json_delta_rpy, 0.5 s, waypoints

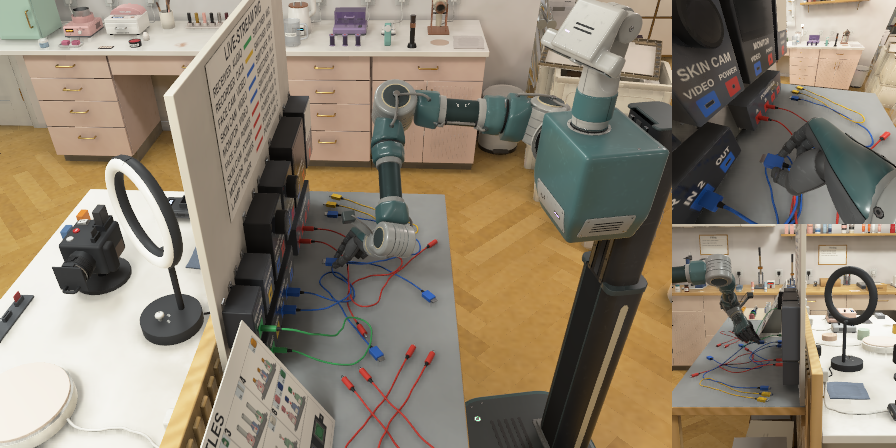R 549 -94 92, 60 -13 -79, -21 -98 1, 8, tips 16 30 124, 16 60 125, 7 46 62, -10 43 56, -22 41 51. Base. Camera 644 990 972, -7 -81 -58, -99 11 -3

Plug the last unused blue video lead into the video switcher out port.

{"arm": {"position": {"x": 46.2, "y": 2.6, "z": -37.9}, "rotation": {"roll": -0.2, "pitch": -0.4, "yaw": 0.0}, "grip": 0.00, "thumb": {"thumb_x": 2.0, "thumb_y": 21.6, "thumb_z": -7.4}, "index": {"index_x": 3.8, "index_y": -21.9, "index_z": -8.0}, "middle": {"middle_x": 0.0, "middle_y": 0.0, "middle_z": -0.1}, "ring": {"ring_x": -0.1, "ring_y": 0.3, "ring_z": -0.2}, "little": {"little_x": 0.7, "little_y": -0.8, "little_z": 0.7}}}
